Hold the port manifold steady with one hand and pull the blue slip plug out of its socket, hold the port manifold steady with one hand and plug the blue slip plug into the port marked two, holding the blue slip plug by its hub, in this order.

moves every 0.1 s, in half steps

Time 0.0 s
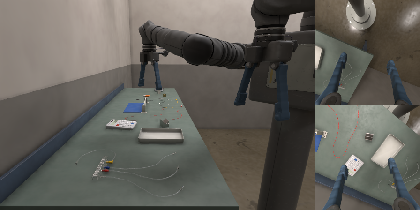C515 R491538474500600500566500425124e533495405 L567536364500600500527500404124e630465310

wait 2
R501500504502500500500
R502502510505498497500
R504502518509498496500
R506502525513496493500
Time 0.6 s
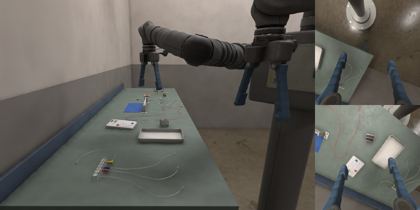C515 R491538475501600503567501426124e533496406 L567536364500600500527500404124e630465310

R508500535517496492500e492532508
R510500543522496489500e490540511
R512500551525494486500e488548511
R513496556531494482500e489552513
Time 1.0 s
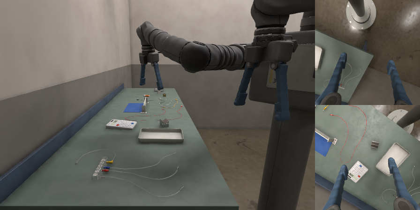C515 R493538482507599515569506428124e531502407 L567536364500600500527500404124e630465310

R514490560534492480500e490558517
R518484566538492477500e490566519
R518478568541490474500e491572523
R519472572544490471500e492578527
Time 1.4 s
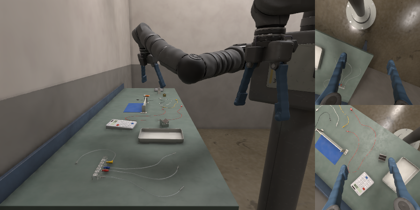C515 R496536494519591536574511433124e529513410 L567536364500600500527500404124e630465310

R519462570549490466500e495584530
R516452568553490463500e496590536
R514440560556490460500e501594541
R510430551560490457500e505598548
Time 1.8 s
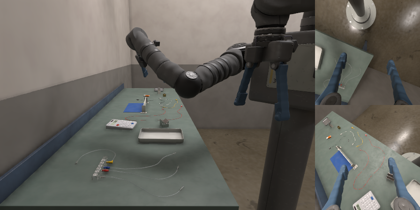C515 R498529504532573560580514441124e529528416 L567536364500600500527500404124e630465310

R505422540563490454500e509600553
R500414527567492451500e514604560
R495410514570496450500e519604570
R493408496575500451500e521604579
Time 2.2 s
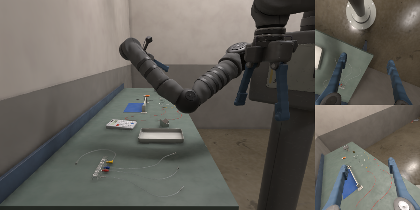C515 R499513511544529585587511452124e531545426 L567536364500600500527500404124e630465310

R490408482578502457500e526602591
R490410465581504462500e528598602
R493414452586504471500e531592614
R496420439592502480500e534584627
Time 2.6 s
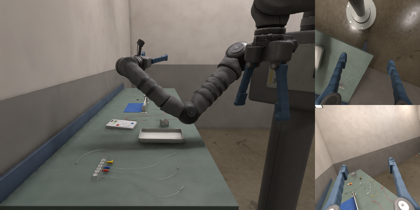C515 R498497506546475585589513456124e535562443 L567536364500600500527500404124e630465310

R501430428596498489500e537574639
R504440413600492497500e538562651
R505450392602486498500e540546661
R497464359610478494500e538526670
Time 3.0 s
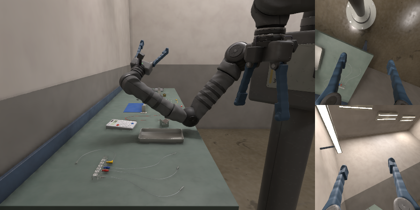C515 R498486492541430558591531472124e542574468 L567536364500600500527500404124e630465310

R482484311616470485500e532502675
R463514266619472472500e514478663
R447546241612484463500e494456637
R441582236608500462500e476442608
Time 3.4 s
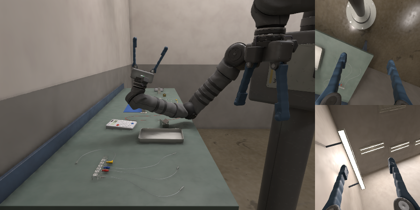C515 R492486454524403504597524508124e545572495 L567536364500600500527500404124e630465310

R450618238606514471500e463432585
R481656237615522491500e457426568
R529690249621524525500e451424553
R568698286616520555500e452428538
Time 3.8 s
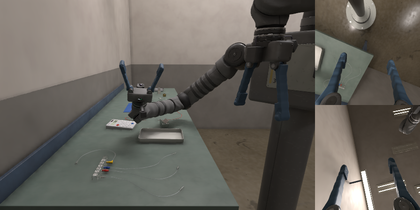C515 R489511408513420441599510509124e538561507 L567536364500600500527500404124e630465310

R581684341600514573500e457436525
R574662390583508581500e462446515
R556644423569504582500e467452508
R535634447561502582500e468456504
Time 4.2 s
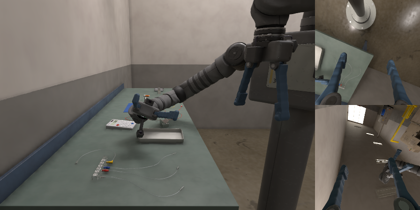C515 R502541384533472410586547517124e532553509 L567536364500600500527500404124e630465310

R510626465555504584500e469458501
R489618478549504583500e473460500
R471608490544504582500e475462500
R455598500542504581500e477464499
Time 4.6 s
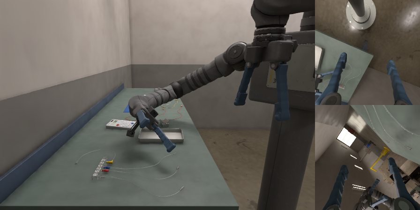C515 R502563379533517407555576534124e527546509 L567536364500600500527500404124e630465310

R440584508537504579500e480464501
R429568513533504578500e480466503
R422554517530504575500e482468502
R416540520528502574500e484470504
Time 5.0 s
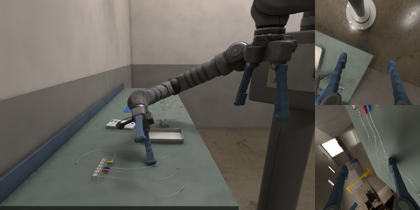C515 R492576380516547413518585549123e524541509 L567536364500600500527500404124e630465310

R405532525526502574500
R392530528522500575500
R391522526519498578500
R393512524514496577500
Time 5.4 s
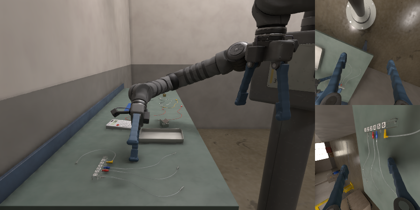C515 R479577384493562422489577562122e521535509 L567535364500600500527500404124e630465310

R498504499500500498500
hold
hold
hold
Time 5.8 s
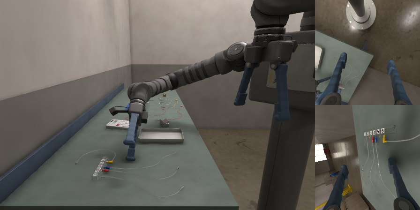C515 R478577384493563422490577563124e521535509 L567536364500600500527500404124e630465310

hold
R498500499499498506460 L490504502512492499460
R494494499500498510460 L479506505526484496460
R489490498501496514460 L468510505538476495460
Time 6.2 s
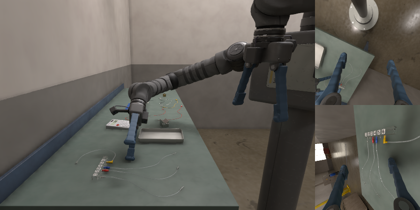C515 R477577384492563422487577563123e521534510 L565536365501600506531506405124e630468309

R487486499501496514500 L463512509547472497500
R486484501502496518460 L457514510553466498460
R480484503503496520460 L451516512559462498460
R478484503504496524460 L444516513564458499460
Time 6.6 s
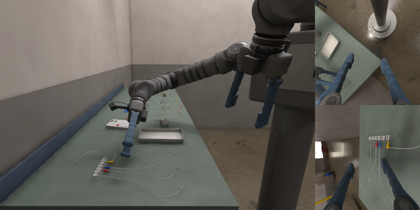C515 R475575384487562423477574563084e520533510 L558538366499593536549532419077e632482303

R474486502506496525460 L439518512566456501460
R472488503506496527460 L435520513568452502460
R470492503505496528463 L431522512568450502471
R468494504505496530500 L427524513570446500500
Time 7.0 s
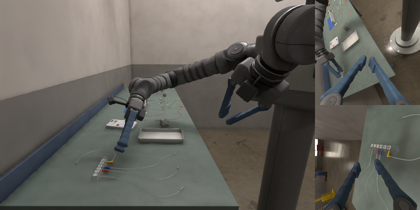C515 R470572385479562425464567565043e520532510 L547542369484572568567559454006e636504299

R466498504505496530500 L423524512569444498500
R464502503505496530500 L421526513567442496500
R464506503505496530500 L419528513565440495500
R464512504505496530500 L417532514560440494500
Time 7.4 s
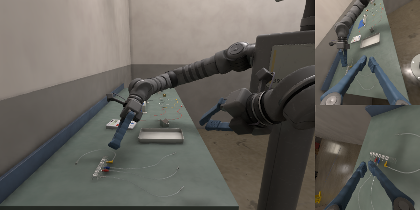C515 R465572385471560426453559566005e520532509 L535546371463545581576565498006e641527301

R462516505507496529500 L417534514558440492500
R462518505506496527500 L417536514553442489500
R464518503505496528500 L417538514548442486500
R466522502504496526500 L417540514541444484500
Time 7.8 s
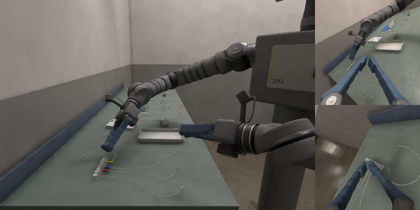C515 R457575386462556427440545566005e520534508 L518553373434520572570550550006e643544308

R468524504504496524500 L420542517535448483500
R472520503505498519500 L431536514527456485500e463482509
R478516503504498516500 L442530516521464487500
R482512502503498512500 L450524516518470488500
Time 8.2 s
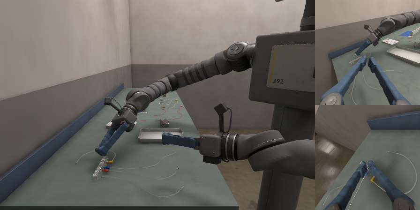C515 R452579386456553427434536566005e520536507 L505560375418515555557532576006e637544310

R484514502502498510500 L452526515515472486500e408352487
R484514502500498510500 L448534508513468485500e397350508
R488512501500500508500 L443542501510464481500e397378535
R492508502501500506500 L437548503507462478500e400412557
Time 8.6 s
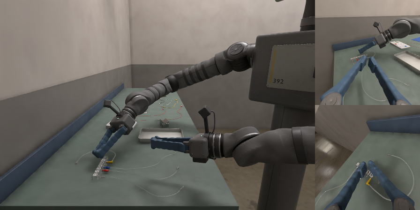C515 R449581387454551427431531565005e521537506 L496565378411518541544519588006e621522311

L436548507507462476500e406432572
L439548510505462476500e410444581
L442546514503464477500
L446544515501466477500
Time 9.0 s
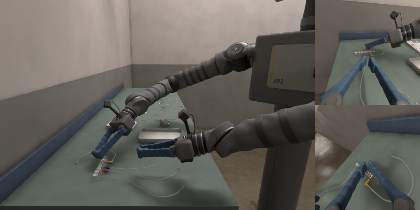C515 R449582387453551428431530566005e521538506 L485574379407529522526511596006e606513324

L450540516499468478500
L457536516497472478500e445480587
L461530518497474480500e455494579
L469528516496478482500e467506568
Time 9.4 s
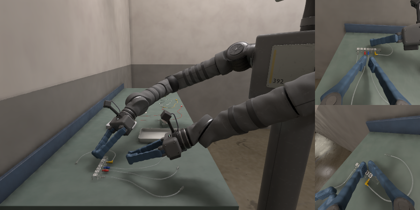C515 R449582387453551428431530566005e521538506 L477580381409541505510510599006e596510339

L477524514497482486500e476512555
L485514508498488490500e486508534
hold
hold
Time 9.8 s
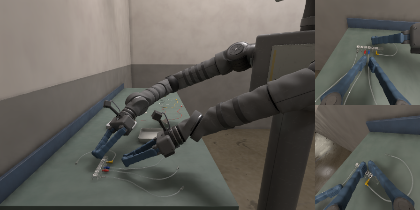C515 R449582387453551428431530566005e521538506 L474583382412547497502511599006e593511346

L500500502
hold
R499502494
R500506473
R499510453
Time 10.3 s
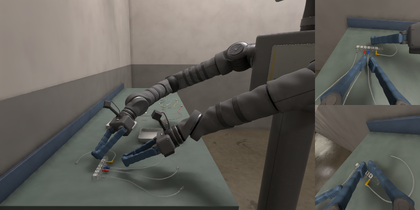C515 R449582386454551428431530566005e521538505 L474583382412547497502511599006e593511346

R500512440
R499512445
R501516461
R501518479
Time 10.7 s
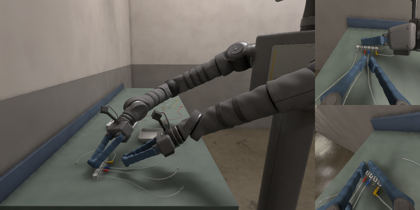C515 R449584376454551428430530565005e520543496 L474584382412547497502511599006e593511346

R504518491
R508514498
R520512497
R532512495 L498502499
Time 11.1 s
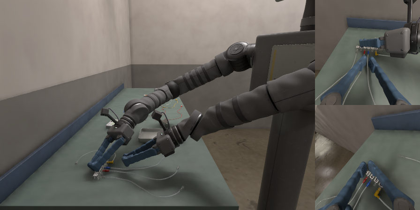C515 R449586375453550427430530565005e520545496 L474583383412547497502511599006e593511346

R538512495 L494506499
R536514496 L487510499e500520508
R524518498 L481514498e500530510
R515524503 L481516498e501534514
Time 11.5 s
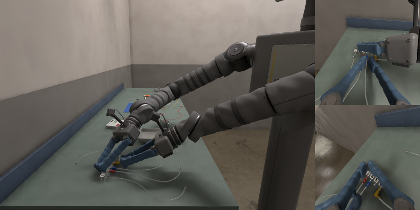C515 R455586374453550427430530565005e522547497 L472585382412547497502511599006e593514347

R511530504 L481516498e499532515
R512536505 L484514500e499526515
R512538505
hold
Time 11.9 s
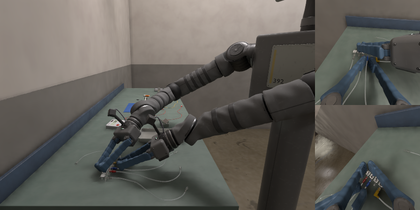C515 R455586374452548427430530565005e523548497 L469587382412547497502511599006e593519350

hold
hold
hold
L498502499
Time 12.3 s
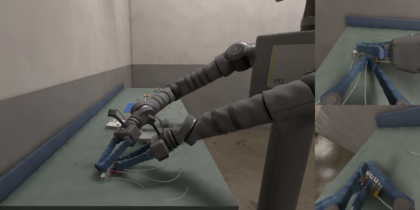C515 R455586374452548426430530565006e523548497 L469587382412547497502511599006e593519350

L498504499
hold
hold
hold
R507546504 L490506500
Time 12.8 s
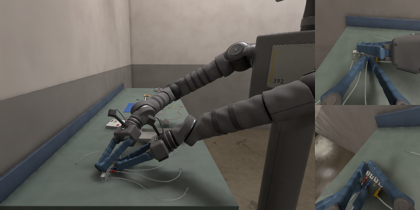C515 R455586374453548426430530565006e523548497 L469587382412547497502511599006e593519350

R505554503 L482508500e496518519
L478510503e497524523
R505556503 L482508500e498522519
R505554503507500496500 L484504502498498500500e500518516
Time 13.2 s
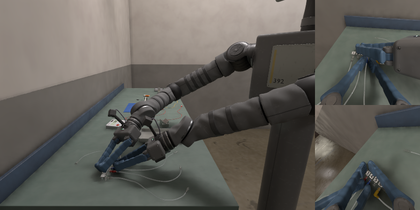C515 R455586374453547426430531564006e523548497 L466588383412547497502511599006e592522353

L485502499496498501500e499516515
L490504500492500500500e499514515
R505554503 L492504500488500501494e499512513
R503554503 L494504499490500500500e500508510
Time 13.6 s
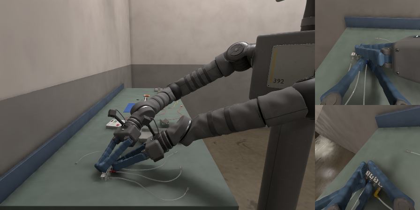C515 R455586374453547425430531564006e523548497 L465588383412546494501515599006e592524355

R501554504
hold
hold
hold
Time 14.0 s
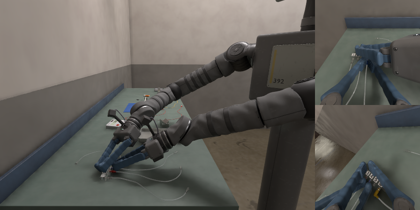C515 R455586374453547425430531564006e523548497 L465588382412546493501517598003e592525356

R501556504 L502506500
R499556506 L506506501
L510506500
L515506501
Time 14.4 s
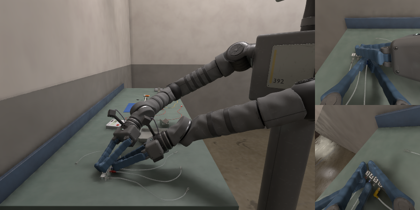C515 R455586374453547425430532564007e523548498 L465588382411545493501517598003e592525355

L516504500
L516502498
L510502498
hold
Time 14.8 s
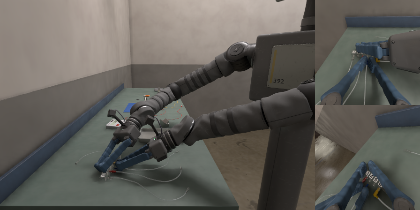C515 R455586374453547425430532564007e523548498 L468588382412546493501517598003e593524352

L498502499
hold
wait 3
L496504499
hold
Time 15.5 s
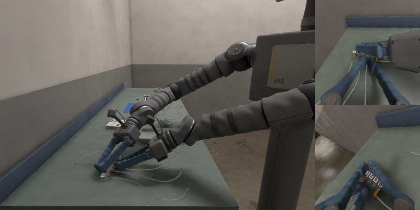C515 R455586374453547425430532564007e523548497 L468588382412546493501517598003e593525352

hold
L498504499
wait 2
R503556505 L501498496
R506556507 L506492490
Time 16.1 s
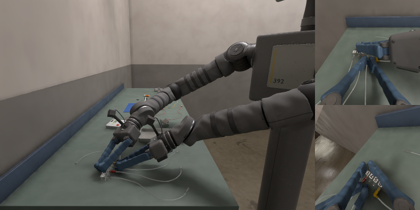C515 R455586374453547425430532564007e523548497 L468588382412546493501517598002e593525351

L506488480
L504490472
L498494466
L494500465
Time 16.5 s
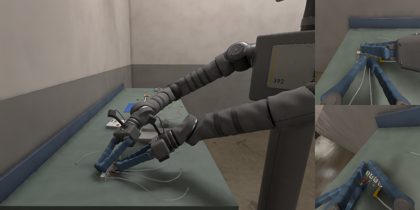C515 R455586374453547425430531564006e523548498 L470586378412546493501517598002e595523347

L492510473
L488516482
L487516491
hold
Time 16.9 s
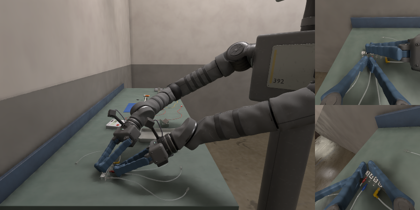C515 R455586374453547425430531564006e523548498 L468588374412546493501517598000e595523347

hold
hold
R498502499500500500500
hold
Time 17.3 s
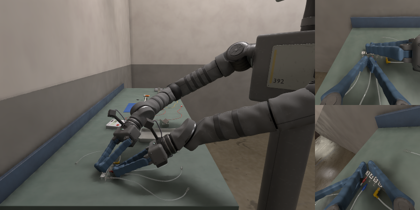C515 R455586374453547425430532564006e523548498 L468588374412546493501517598000e595524348

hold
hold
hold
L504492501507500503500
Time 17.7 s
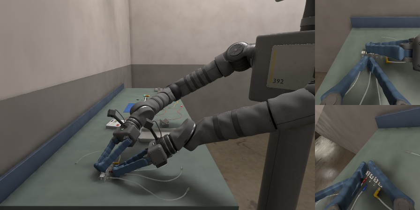C515 R455586374453546425430532564005e523548498 L468588374412546493501517599000e595524348

L509486504515502505510
L514484515522502507500
L513488528523502509500
L509496537519500510500
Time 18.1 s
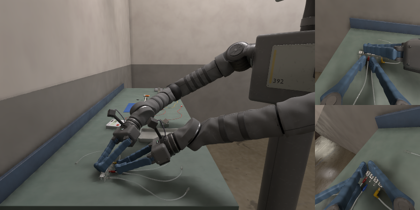C515 R455586374453546425430532564005e523548498 L470586377410543499501505600010e597525343

L504504534515500511500
L500512527
L497516515
L497514507
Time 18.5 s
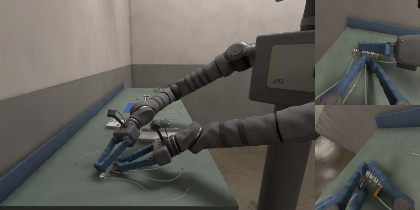C515 R455586374453546425430531564005e523548498 L470588382408539501501500600010e599531344

L497510505
L495506505
L493504506
L489504505
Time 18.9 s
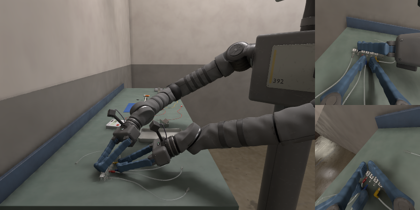C515 R455586374453546425430531564005e523548497 L469588382408539501501500600010e598532346

L484504504
hold
hold
hold
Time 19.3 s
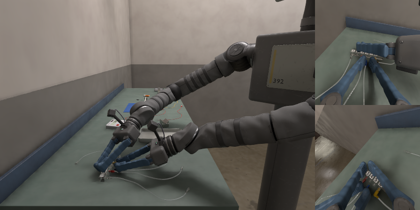C515 R455585374453546425430531564005e523548497 L468588383408539501501500600010e597532348

hold
hold
hold
L500500498
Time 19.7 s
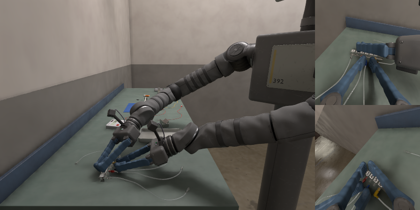C515 R455585374453546425430531564005e523548497 L468588383408539501501500600010e597532348

L501498498
L501494496
L497490497
L494490499
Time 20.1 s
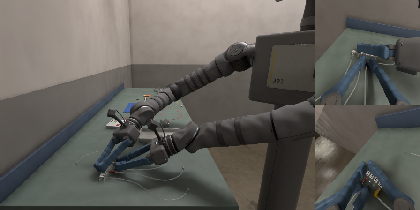C515 R455586374453546425430531564005e523548497 L467587382408539501501500600010e597531347

L492494502
L494498499
hold
hold
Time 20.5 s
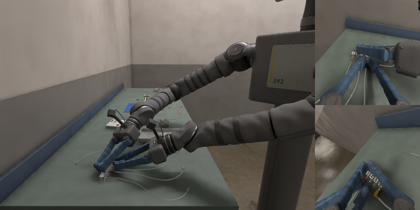C515 R455586374453546425430531564005e523548497 L467587382408539501501500600010e597531348

hold
hold
hold
L500498502
